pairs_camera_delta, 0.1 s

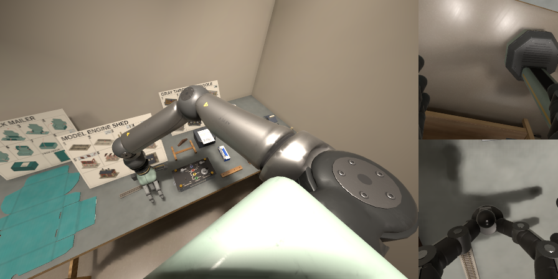R -278 225 706, 2 66 75, 42 68 -61, 14, tips 0 -17 144, 23 77 145, 0 15 146, -23 77 145. L -546 334 178, 0 66 75, 82 -42 37, 126, tips 0 76 145, 23 -74 147, 0 -74 147, -23 -74 147. Base. Head -34 49. Camera 739, 0 -66 -75

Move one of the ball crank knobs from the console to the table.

R: position x=-2 y=+11 z=+14 rotation rx=+0.1 ry=-0.4 rz=+0.3 grip=-14 thumb thumb_x=+0 thumb_y=+13 thumb_z=-5 index index_x=+0 index_y=+0 index_z=+0 middle middle_x=+0 middle_y=-20 middle_z=-9 ring ring_x=+0 ring_y=+0 ring_z=+0 | L: position x=+0 y=+0 z=+1 | base forward=+0 left=+0 turn_left=+0.0
